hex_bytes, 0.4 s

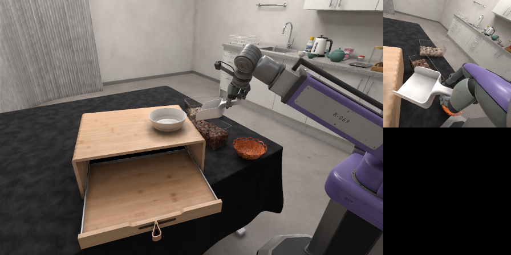R 159 319 805, -22 97 4, 36 4 93, 12, tips 14 32 121, 24 61 123, 6 57 122, -8 29 65, -17 31 57. Camera 594, 2 47 88, 100 -4 0

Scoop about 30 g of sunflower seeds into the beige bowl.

8F1C9983886C79363AFFF8008008008008008008008008007FB8077F3800800800
